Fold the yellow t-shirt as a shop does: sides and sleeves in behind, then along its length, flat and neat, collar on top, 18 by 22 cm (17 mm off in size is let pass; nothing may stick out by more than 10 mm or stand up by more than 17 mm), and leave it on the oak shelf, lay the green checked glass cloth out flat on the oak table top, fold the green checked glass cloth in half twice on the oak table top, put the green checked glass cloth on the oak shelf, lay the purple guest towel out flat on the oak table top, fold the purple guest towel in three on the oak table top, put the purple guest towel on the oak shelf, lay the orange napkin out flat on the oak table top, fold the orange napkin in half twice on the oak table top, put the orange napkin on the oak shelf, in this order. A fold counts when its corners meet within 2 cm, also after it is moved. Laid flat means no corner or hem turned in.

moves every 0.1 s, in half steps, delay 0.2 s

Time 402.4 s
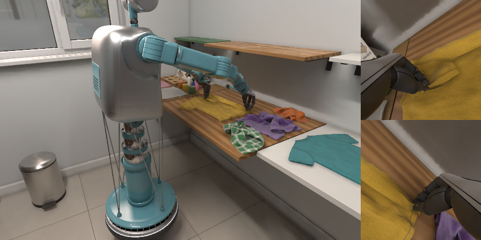C524 R598629579504600503587495550000t515539625i522549625m504550625e541552508 L539627630500600500447500415000t514459625i522453625m504451626e464556641

R493502496497500505500 L493506492500496500500
R497502498 L496502495
L498500496
hold
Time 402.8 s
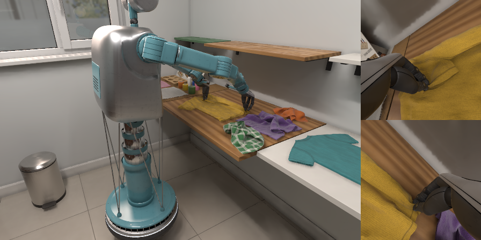C524 R597629577500600500587500550000t515539625i522549625m504550625e541552507 L537628627500600500450500414000t514459625i522453625m504451626e463558641

hold
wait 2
R503498502501500498500
R509496505503500495500
R512496507504500493500
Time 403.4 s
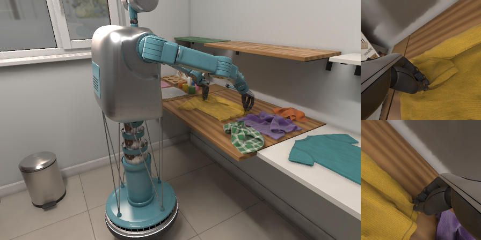C524 R597629577500600500587500550000t515539625i522549625m504550625e541552507 L537628627500600500450500414000t514459625i522453625m504451626e463558641

R517496507505500491500
R519494511506500490500
R521494512507500488500
R521496512507500488500
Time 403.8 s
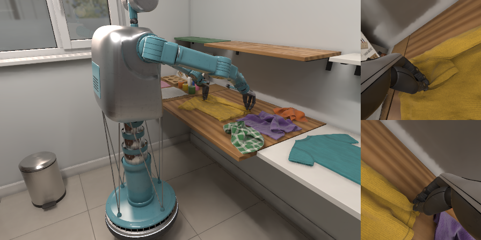C524 R600628579506600504587493550000t515539625i522549625m504550625e541552508 L537628627500600500450500414000t514459625i522453625m504451626e463558641

R522498510507500488500
R524498511508500486500
R523500513508500486500
R521502512507500488500
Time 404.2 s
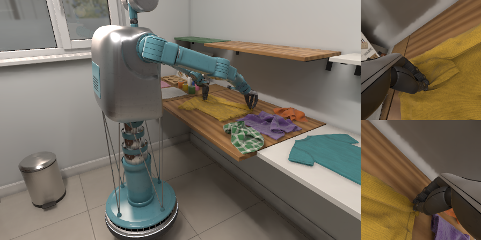C524 R605627581515599509585483549000t515539625i522549625m504550625e539554510 L537628627500600500450500414000t514459625i522453625m504451626e463558641

R517502510506500490500
R516500509506500490500
R511502504
R505502503502500497500
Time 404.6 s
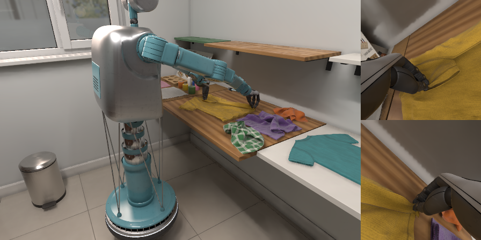C524 R609628584523596513584473548000t515539625i522549625m504550625e537557514 L537628627500600500450500414000t514459625i522453625m504451626e463558641

R503500502
hold
hold
hold
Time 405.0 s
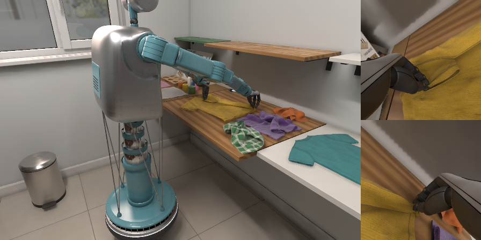C524 R611628585525596515583471548000t515539625i522549625m504550625e536558516 L537628627500600500450500414000t514459625i522453625m504451626e463558641

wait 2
R498498499
R499498497499500502500
R498496495497498505500
R494494494495496509500
R491492492492494509500
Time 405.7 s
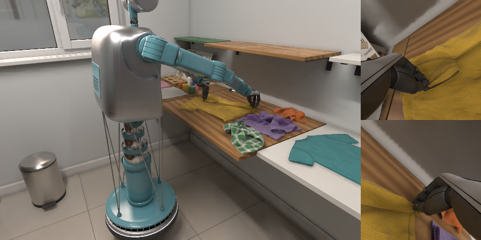C524 R610628585525596514583471548000t515539625i522549625m504550625e536558515 L537628627500600500450500414000t514459625i522453625m504451626e463558641

R486492492491494511500
R487494490492494514500
R485498489492494514500
R485500489493496512500e506484497
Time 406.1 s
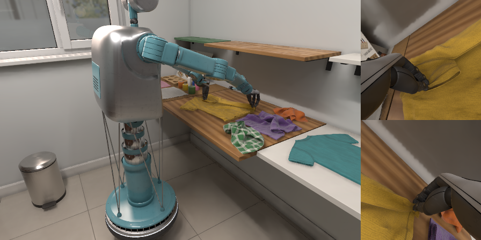C524 R608626583518598511583479552000t515539625i522549625m504550625e538555513 L537628627500600500450500414000t514459625i522453625m504451626e463558641

R485502489492496509500e505486498
R485506489492496509500e505494498
R486510492493498512500 L500502500
R490508494494498510500
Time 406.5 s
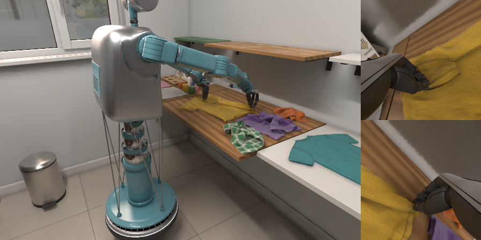C524 R605626581509599506582490556000t514539625i522549625m504550625e539552512 L537628627500600500450500414000t514459625i522453625m504451626e463558640

R491508495495498509500
R495508497497500505500
R497506498
hold
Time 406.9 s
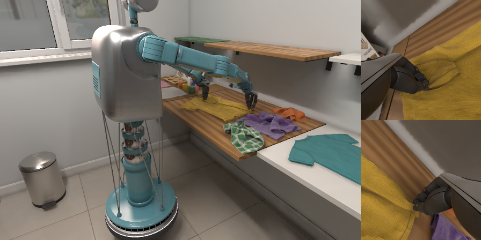C524 R602628579501600501582498557000t514539625i522549625m504550625e539552513 L537628627500600500450500414000t514459625i522453625m504451626e463558640

hold
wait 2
Rt505536481i496477488m501490494 Lt506465481i497519489m501513492
Rt503518492i498495497m500501498 Lt503484492i499504496m501501496
Rt501496499i499511500m499513500 Lt502506499i500488501m500488499
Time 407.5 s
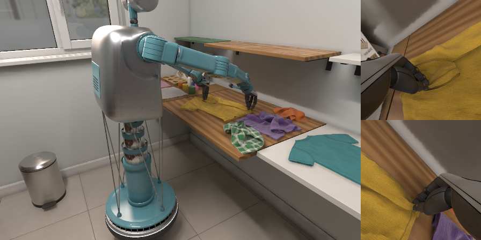C524 R602629579500600501582499557000t514539625i522549625m504550625e539552513 L537628627500600500450500414000t514459625i522453625m504451626e463558640

Rt500487500i500518501m498516500 Lt501515500i501484502m499488499
Rt502484500i500519500m499515500 Lt502518501i499482501m499486500
Rt501488500i500512499m500508500 Lt500512501i499490500m500491500
Rt500496500i500503499m500502500 Lt500504500m500496500
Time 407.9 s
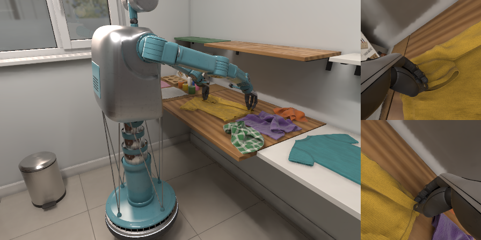C524 R602629579500600501582499557007t515537624i521558625m504561625e539552513 L537628627500600500450500414004t515462623i522443625m504441625e463558640

Ri500499500
Lm500501500
hold
Ri500499500
hold
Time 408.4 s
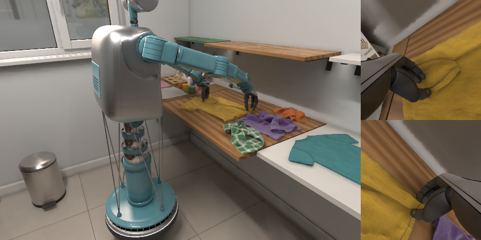C524 R602629579500600501582499557027t515526624i521568625m504568625e539552513 L537628627500600500450500414024t515473624i521433625m504434625e463558640

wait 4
Rt500498500i500502500m500502500 L498498499t500503500i500498500m500497500
R498498499 L497496498
R495492497t500499500 L496492495t500502500i500498500
R492488493 L492488493
R485484489 L486482492500506500500
R477478484 L480478495500512500500
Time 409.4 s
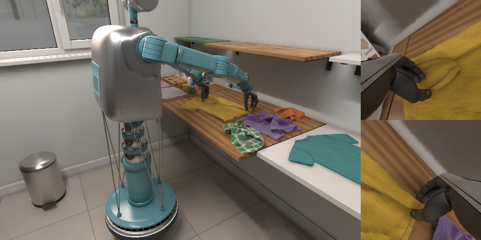C524 R601628578500600501582499557030t515524624i521569625m504569625e540552512 L536628626500600500450500414029t515476624i521431625m504431625e463558641

R467472477 L472474500500520500500
R462468474 L466470504500526500500
R458468469 L460468505499530502500e460470546
R456468468 L459468507499532502500e456468546
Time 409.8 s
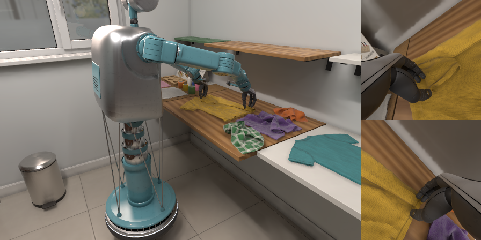C524 R596624575501600501582499557030t515524624i521569625m504569625e544547502 L532623625501600500442500418029t515476624i521431625m504431625e459555646

R455466470 L459468507500532500500e451470541
R455466470499500502500 L459470507500532500500
R460468473 L463472504499530502500
R465476476e503480467 L468476505499526502500
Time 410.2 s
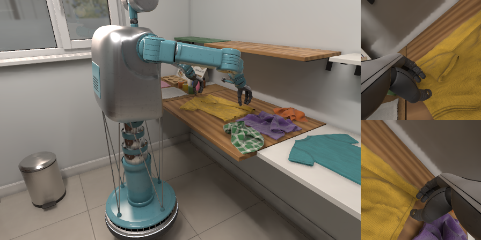C524 R587616568501600501582499557030t515524624i521569625m504569625e546541489 L524616627501600500425501434029t515476624i521431625m504431625e450549656

R477484484 L479484504500518500500
R485490489 L487490502500510500500
hold
hold
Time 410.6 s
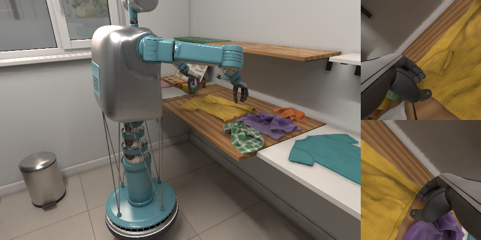C524 R580611563501600500582499557030t515524624i521569625m504569625e546537481 L517611627500600500414500449029t515476624i521431625m504431625e441545661

hold
hold
R497502498t500501500i500499500m500499500 L498502496500498500500t500497500i500501500
R491506495 L493506489500494500500t500493499i500504499m500502500
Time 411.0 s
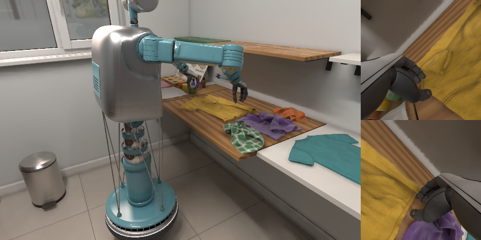C524 R579610563500600500582500557030t515524624i521569625m504569625e546537481 L516610627500600500413500450029t515476624i521431625m504431625e440545662

R481512489 L486512476500490500500t500498500i500501500m500501500
R473518482 L479518465500486500500t500502500
R466524479 L471524454500480500500e525524480
R463526477 L470526448500478500500
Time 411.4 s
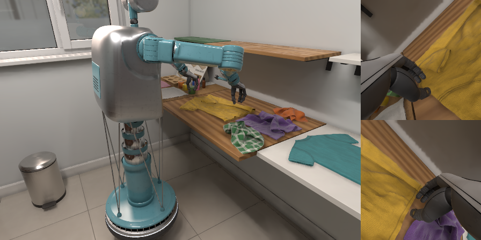C524 R576612561500600500582500557028t515525624i521568625m504569625e546537479 L514612624500600500416500446024t515472624i521433625m504432625e441546661

R461526476 L469526446500478500500
R459528475 L467528445502478501500
R461528476 L467528445500478500500
R461526476 L469526446500478500500e531540462
